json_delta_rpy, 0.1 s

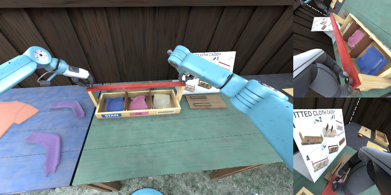R 635 -271 1008, 34 3 -94, 8 -100 0, 11, tips 14 28 125, 15 66 126, 6 44 75. L 639 282 1006, 31 8 -95, -22 97 1, 12, tips 15 -28 124, 15 -66 125, 6 -43 74. Base. Head -5 45. Camera 145 -7 1373, 70 -6 -71, -9 -100 0

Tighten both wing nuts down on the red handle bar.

{"right": {"position": {"x": -0.3, "y": 0.2, "z": 1.0}, "rotation": {"roll": 0.2, "pitch": 0.0, "yaw": -0.8}, "grip": 0.13, "thumb": {"thumb_x": 1.1, "thumb_y": -1.6, "thumb_z": 0.1}, "index": {"index_x": 0.0, "index_y": 2.4, "index_z": -0.1}}, "left": {"position": {"x": -0.2, "y": -0.9, "z": 0.3}, "rotation": {"roll": 0.3, "pitch": 0.1, "yaw": -0.9}, "grip": 0.14, "thumb": {"thumb_x": -0.3, "thumb_y": 2.1, "thumb_z": 0.1}, "index": {"index_x": 0.0, "index_y": -1.8, "index_z": 0.1}}}
